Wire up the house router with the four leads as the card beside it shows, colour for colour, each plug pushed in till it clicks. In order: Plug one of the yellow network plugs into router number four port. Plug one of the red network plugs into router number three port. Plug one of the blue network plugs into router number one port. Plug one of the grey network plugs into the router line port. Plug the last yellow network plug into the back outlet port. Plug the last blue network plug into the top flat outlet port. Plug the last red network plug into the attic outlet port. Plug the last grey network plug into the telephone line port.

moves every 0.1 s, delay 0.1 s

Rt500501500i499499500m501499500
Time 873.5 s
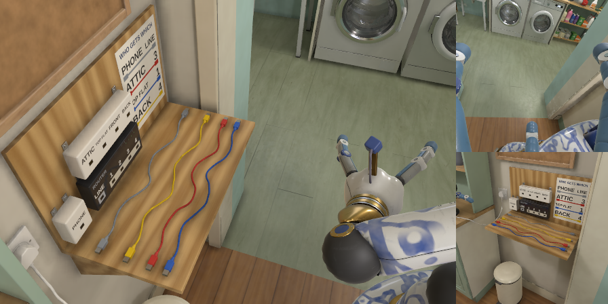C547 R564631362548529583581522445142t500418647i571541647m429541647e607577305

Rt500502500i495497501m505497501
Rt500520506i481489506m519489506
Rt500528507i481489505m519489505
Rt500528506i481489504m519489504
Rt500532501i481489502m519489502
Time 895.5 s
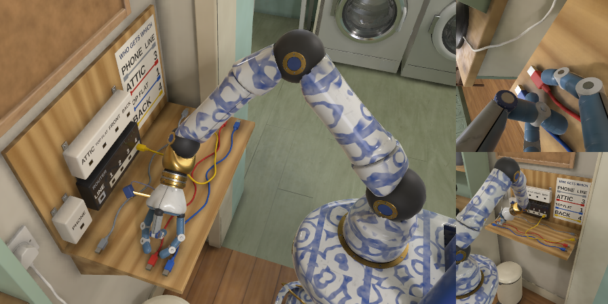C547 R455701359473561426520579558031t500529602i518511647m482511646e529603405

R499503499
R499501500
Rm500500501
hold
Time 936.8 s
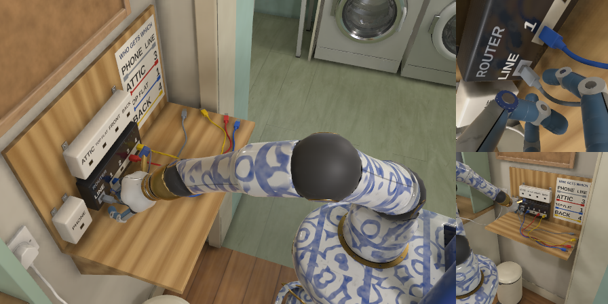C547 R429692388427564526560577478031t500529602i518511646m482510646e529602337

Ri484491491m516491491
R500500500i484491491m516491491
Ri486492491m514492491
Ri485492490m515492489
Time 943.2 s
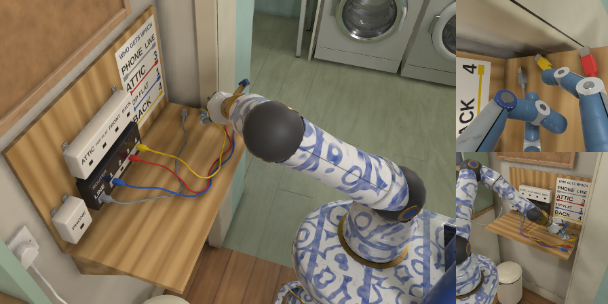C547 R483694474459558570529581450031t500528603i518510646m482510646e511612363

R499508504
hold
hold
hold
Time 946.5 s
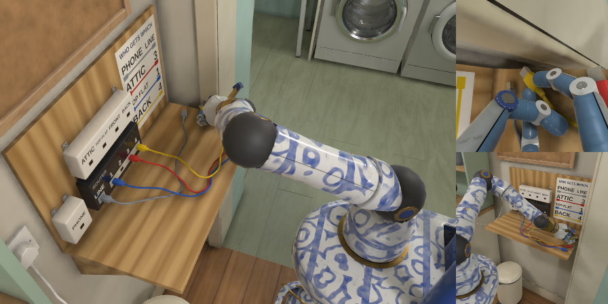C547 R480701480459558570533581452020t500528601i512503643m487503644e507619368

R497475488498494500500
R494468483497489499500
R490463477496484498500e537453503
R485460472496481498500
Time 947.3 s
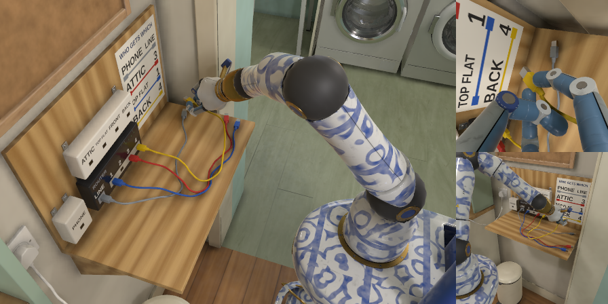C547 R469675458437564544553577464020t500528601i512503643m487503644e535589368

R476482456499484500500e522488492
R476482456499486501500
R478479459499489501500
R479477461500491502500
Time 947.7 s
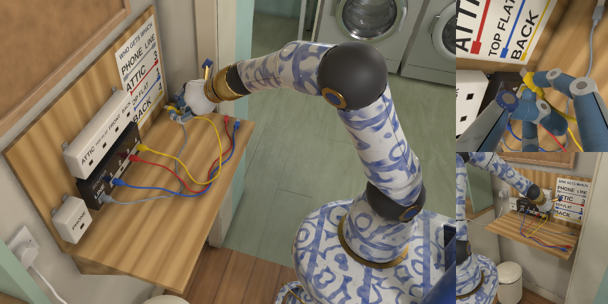C547 R460668441430564531558577474020t500528601i512503643m487503644e545584365

R480479467500494502500
R480485474500496501500
R482493486499497501500
R484500494e487506494
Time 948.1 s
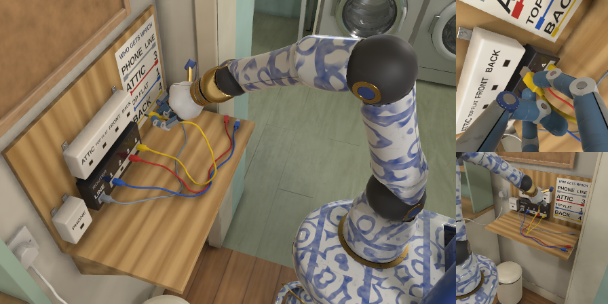C547 R450660428426563525559578479020t500528601i512503643m487503644e549582363

R489503499e486506494
R493503500
hold
R500501501
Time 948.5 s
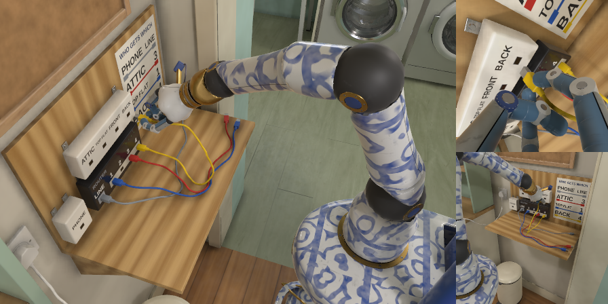C547 R447662428426562525559578478020t500528601i512503643m487503644e544584362

hold
hold
R498499501
R496499502
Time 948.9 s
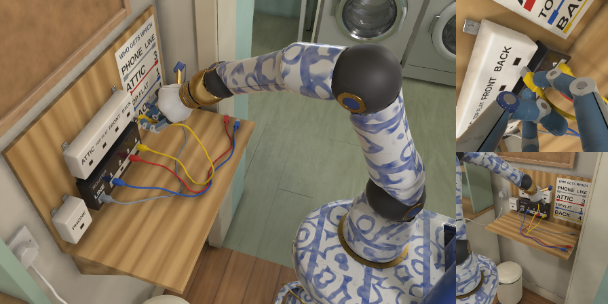C547 R447662428426562525559578479020t500528601i512503643m487503644e544584362

R495500502501501500500
R494500502
R493499502
R493499503
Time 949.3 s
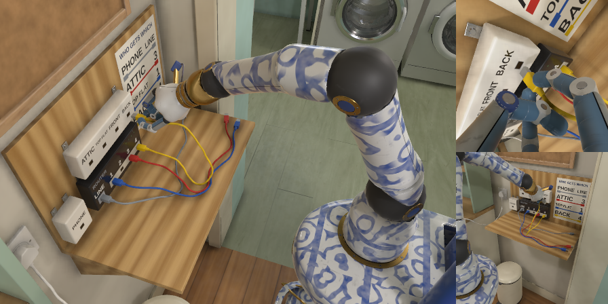C547 R445662429426562526558578479020t500528601i512503643m487503644e542585361

R493499503
R494499502
R494499502
R495500502
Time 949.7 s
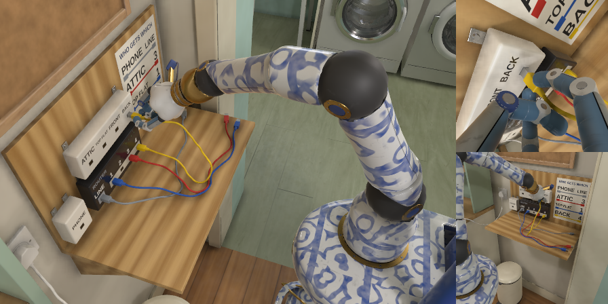C547 R442661430426562526559578479020t500528601i512503643m487504644e539587361

hold
R497500501
hold
hold
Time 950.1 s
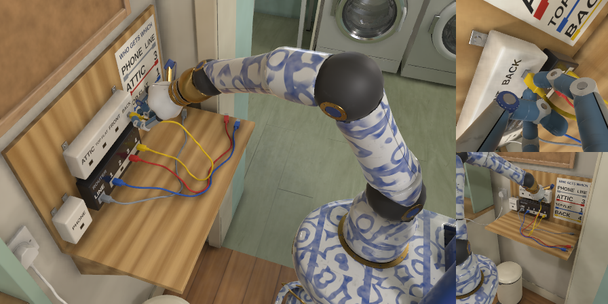C547 R441661430426562526559578479020t500528601i512504643m487504644e539587361

hold
R497500501
R495500502
R492500503
R490501503
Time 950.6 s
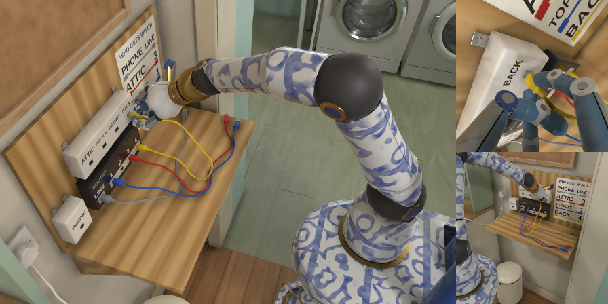C547 R441661431426562526559578479020t500528601i512505643m487505644e538587362

R491501503
R491502503
hold
hold
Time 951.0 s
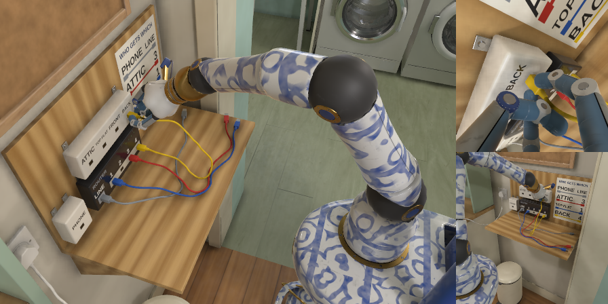C547 R439661431426563526559578479021t500528601i512505643m487506644e536588362

Ri499502498m502501498
Rt500500501i507504499m493504499
Ri508504498m492504498
Rt500500501i508504498m492504498
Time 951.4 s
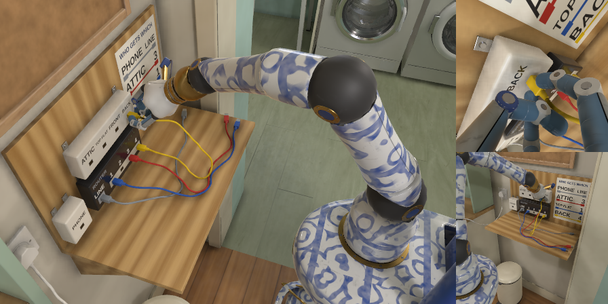C547 R438662432426563526559578479028t500528601i516508642m482509643e536589362

Rt500500501i507504501m496503501
Ri501501504m501501504
Ri496499503m504499503
Ri495498502m503499502
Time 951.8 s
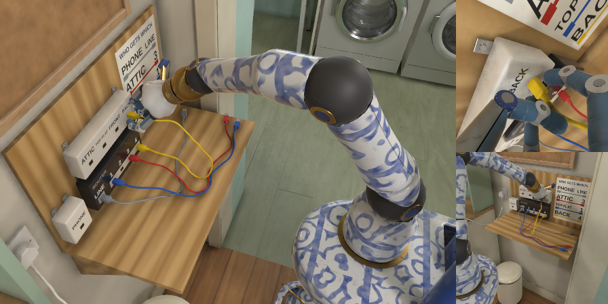C547 R438662432426562526559578479035t500528602i522511644m479511645e536589362

Ri498499502m502499501
hold
Rm501500501
Ri500500501
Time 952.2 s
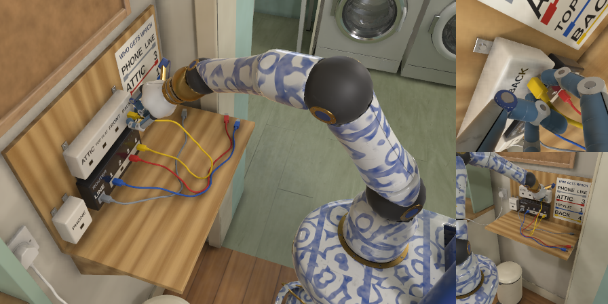C547 R438662432426562526559578479031t500528602i519510646m482510646e536589362

R500499500
R501497500
R503494499
R506489498
R510486498500501500500
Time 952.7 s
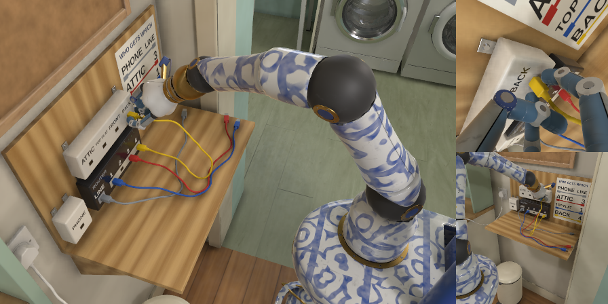C547 R440658431426562526559578479031t500528602i519510647m482510647e538587361

R518489499500504500500
R526495500500507499500
R538506503500512499500e528488495
R548515505499517498500
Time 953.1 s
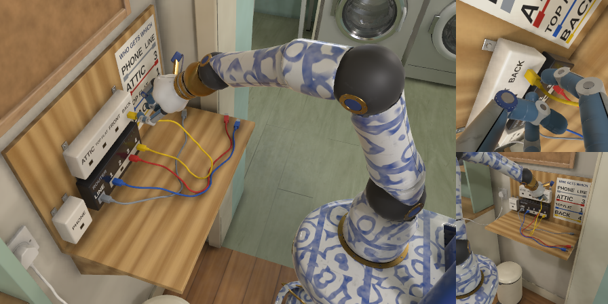C547 R453658432430562535555578471031t500528602i519510647m482510647e548582360

R552520507499520498500
R551522508499521498500e535487519
R547523510500523498500e526491520
R543523512500525499500
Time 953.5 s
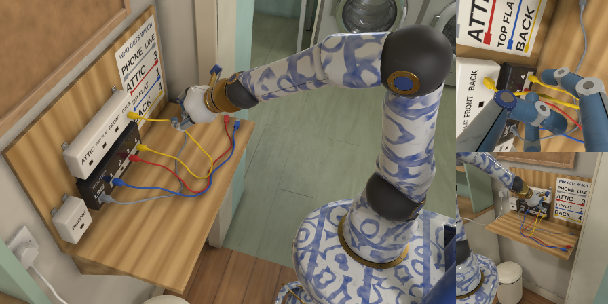C547 R471664435443564551547577457031t500528602i519510647m482510647e563577366

R537524513500526499500
R533523514500527498500
R532522515500528498500
R531521515500529499500
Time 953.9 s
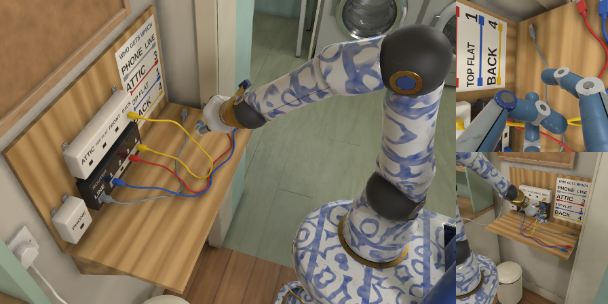C547 R486673441466564568528577442031t500528602i519510647m482510647e557579362

R528521516501528499500
R525521518502528499500
R521523522504528499500
R516524524505527500500
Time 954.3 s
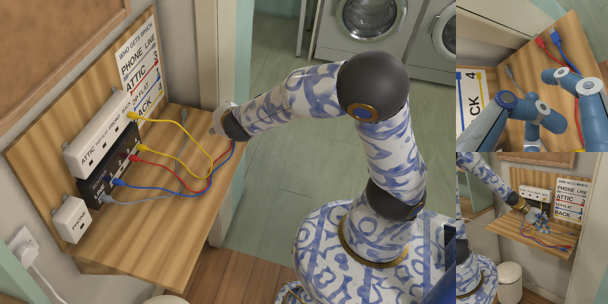C547 R497682449495562578504578438031t500528602i519510647m482510647e540587357

R512524524504524500500
R510523522504520500500
R507522518503513499500
R504520513502507500500
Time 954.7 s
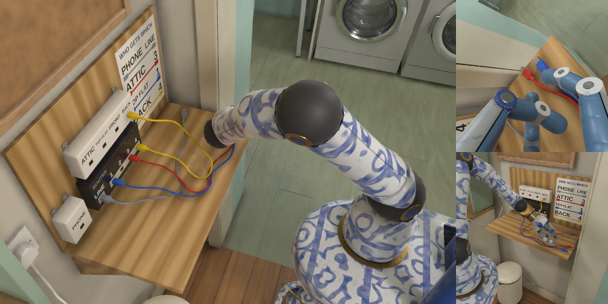C547 R502693458518557580487582444031t500528602i519510647m482510647e523599359

R503514508500503500500
R502508504
hold
hold
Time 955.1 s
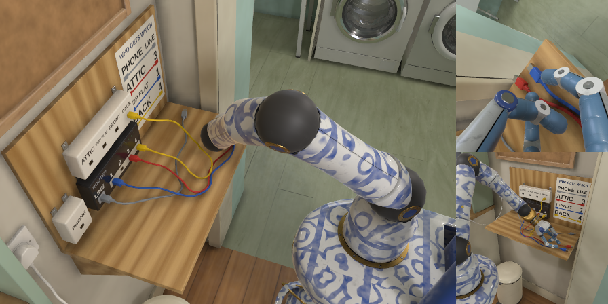C547 R503697460521557579486582444031t500528602i519510647m482510647e519603361

hold
R500504501494500502500
R499508503489501504500
R500510504489501504500
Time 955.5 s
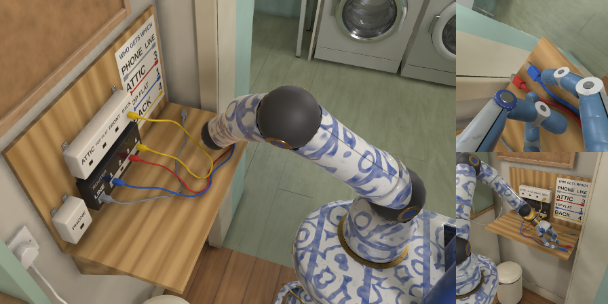C547 R503699461519565573482576437031t500528602i519510647m482510647e521600365

R499510503492500502500
R500509501496500501500
R500508501
R497505500
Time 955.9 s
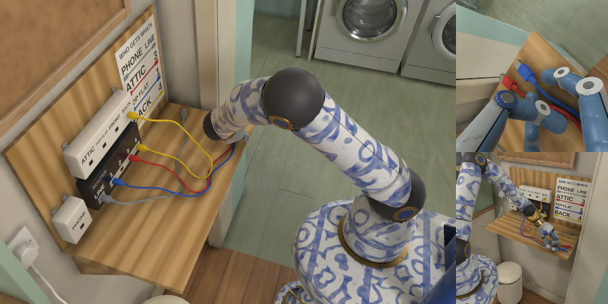C547 R503703461518569570481572433030t500528602i519510647m482510646e521600370

R494502501
R493501503
R494500506
R498500508
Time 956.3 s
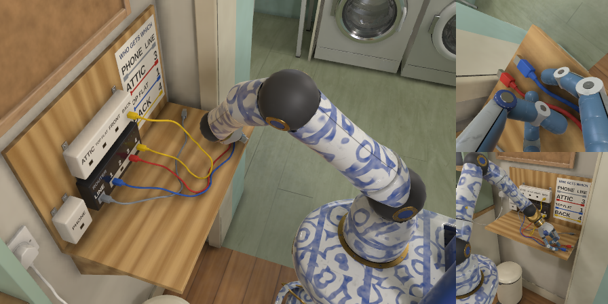C547 R500703463518569570481572433029t500528602i519510647m484509646e520601372

R502500510
R505500510
R506500510
R504500508
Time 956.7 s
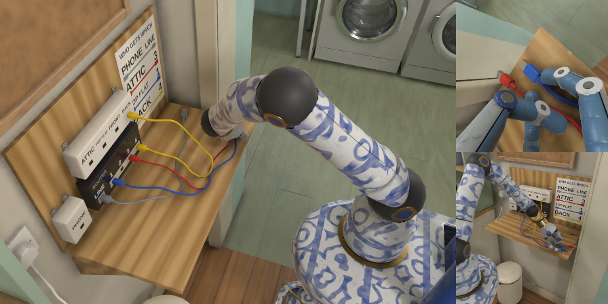C547 R502703467518569570481572433030t500528602i519510647m483509646e520601374

R502500505
R502500503
R503500501
hold
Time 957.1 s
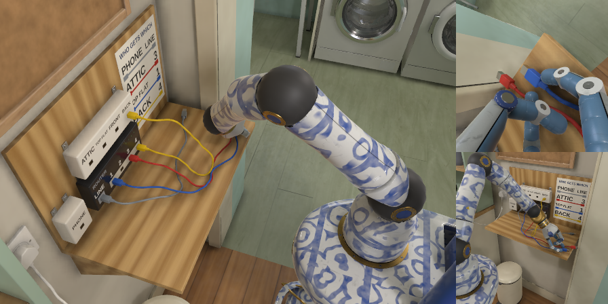C547 R503703468518569570481572433030t500528602i519510647m482509646e520601375

hold
hold
R501500501
R501500503
R502500504
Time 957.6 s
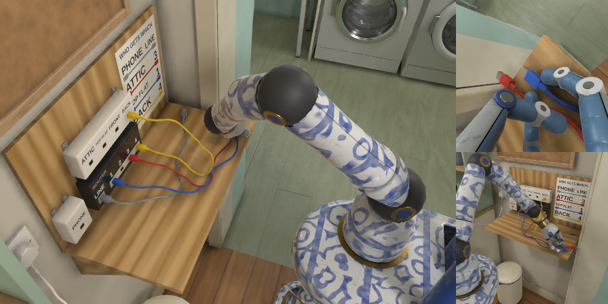C547 R503703468518569570481572433030t500528602i519510647m482510646e520601375

R502500504
hold
hold
hold
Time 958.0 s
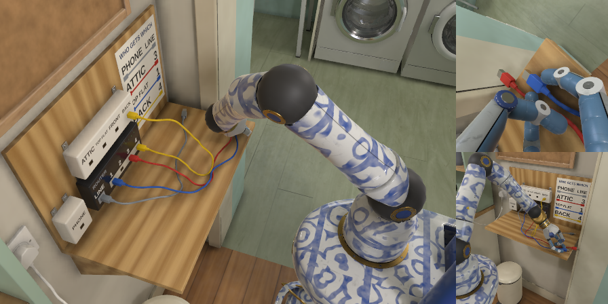C547 R504703469518569570481572433030t500528602i519510647m482510646e520601375

Ri488494497m512493496
Ri484491491m516491491
Ri484491491m516491491
R500500500i483493490m517494490
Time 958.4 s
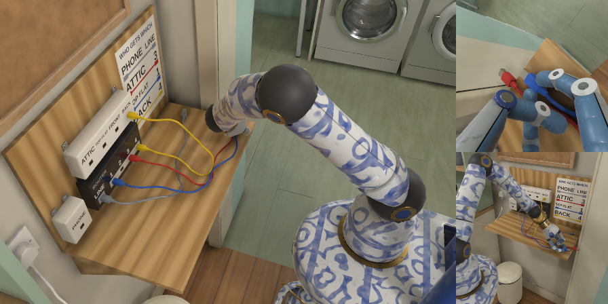C547 R504703469518569570481572433020t500528602i513503644m487502643e520601375

Ri482496490m519498490
Ri481498490m520500490
Rm519500490
Rt500500498
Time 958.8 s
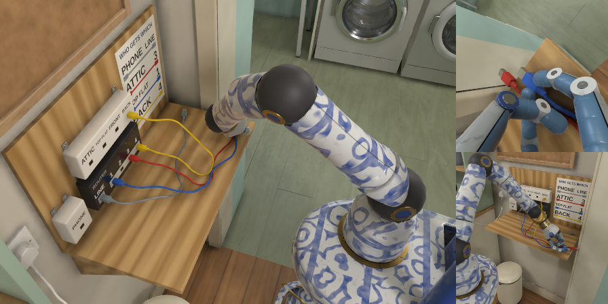C547 R504703469518569570481572433020t500528602i513503644m488502643e520601375

hold
hold
R500497499
R500494498
R500490495500499500500
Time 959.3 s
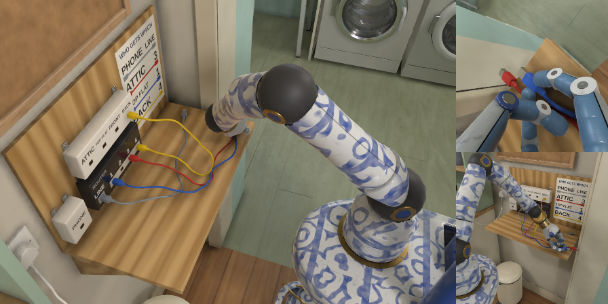C547 R504702468518569570481572433020t500528600i513503644m488502643e521600375

R501486490500498500500
R503485477500496500500
R505485464500493499500
R507488451501489499500e527481462
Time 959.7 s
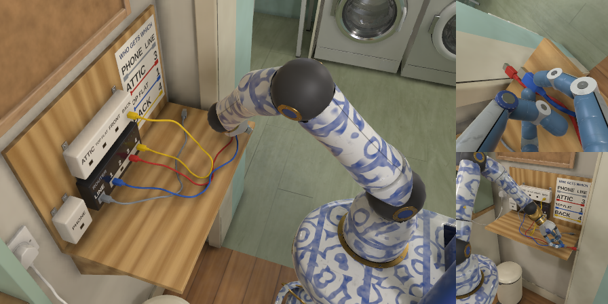C547 R505695457513569571487572432020t500528601i513503644m488502643e528594368

R508491442501488499500e532481459
R504494437500489499500e535482466
R499496437499491499500e534484476
R492498437498493499500
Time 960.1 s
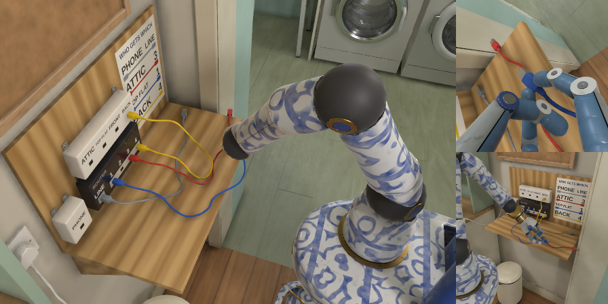C547 R505693431501569572498572431020t500528600i513503644m488502643e542586354

R487499438498494499500
R482494441498491499500
R479488444499487500500
R475479449499482500500
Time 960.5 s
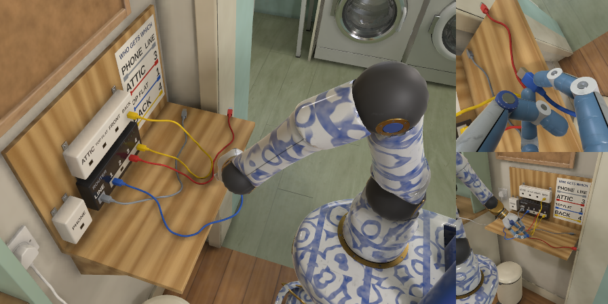C547 R496689407490570571509571431020t500528600i513503644m488502643e552582351

R471473455499478500500
R467468465499476500500
R464465475500474500500
R461463487501474500500
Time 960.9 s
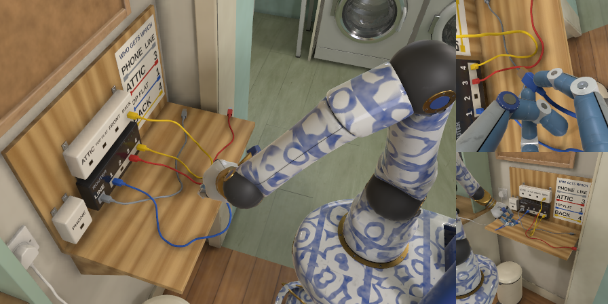C547 R482675393467571563534571438020t500528600i513503644m488502643e563578358

R458462497501475501500
R455463504501475502500
R453464507501474501500
R452472510500474499500
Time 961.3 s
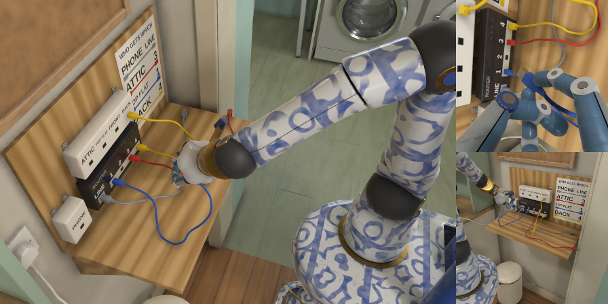C547 R463661394447570548553571455020t500528600i513503644m488502643e568576364

R451482512499474498500
R451492514499476497500
R455500516499481497500
R463507514499487498500
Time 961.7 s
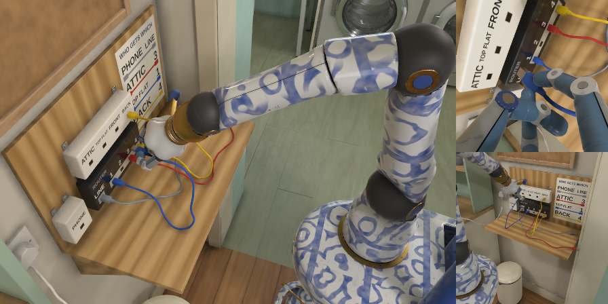C547 R445658399440573531567568471020t500528601i513504644m488502643e557579365

R474509510499492499500
R485507506
R492505504
hold
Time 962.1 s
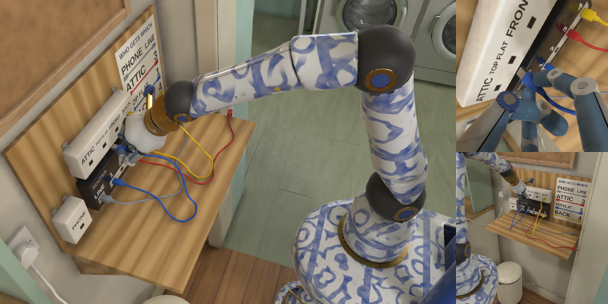C547 R438661402439574527570567475020t500528600i513504644m488502643e550581369

hold
hold
hold
hold
R498500501500500499500
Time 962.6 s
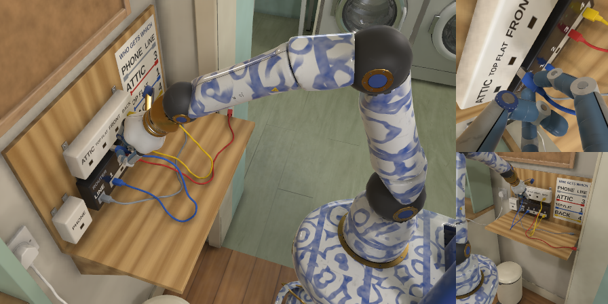C547 R437661402438574526570567475020t500528601i513504644m488502643e549581369

R496500502500499498500
R494500503500498497500
R493499503500498497500
R492499503500499497500
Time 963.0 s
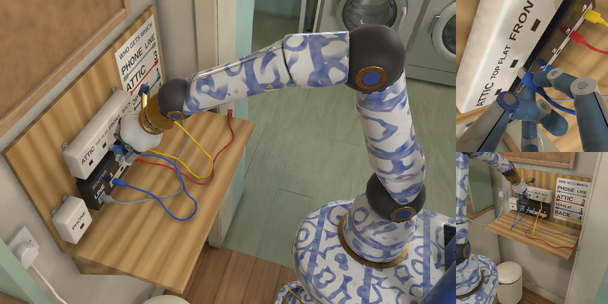C547 R435662403440576525573564476020t500528600i513504644m488502643e547582372

R492500503
R493500503
R493500503e495503508
R494499502e496503509
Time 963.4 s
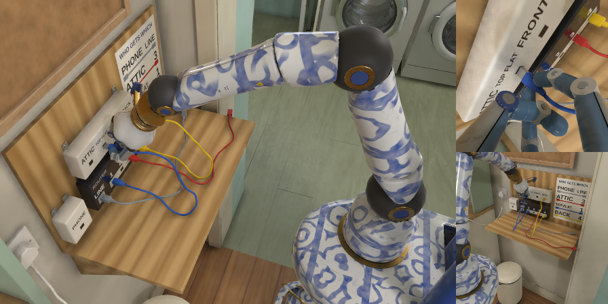C547 R432662404442577525574563476020t500528600i513504644m488502643e544584374

R495499502
R496500501
hold
hold
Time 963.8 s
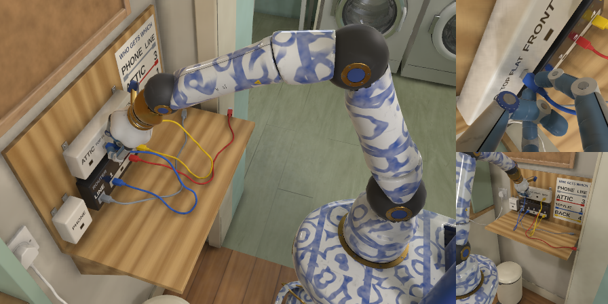C547 R431661404442577525574563476020t500528601i513505644m488503643e544584376

hold
hold
R498501502501500504500
R496501502503500508500e503498499
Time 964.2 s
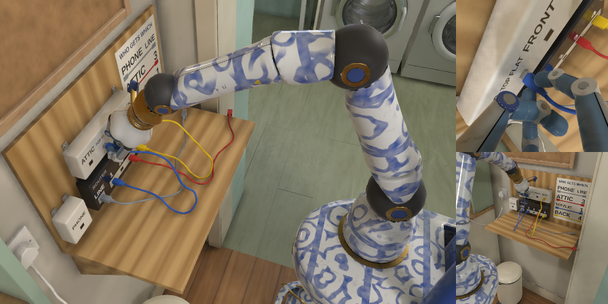C547 R431661405440576525572565476020t500528600i513505644m488503643e544584375

R493500502
R490501503501500503500
R490501503
R491501503
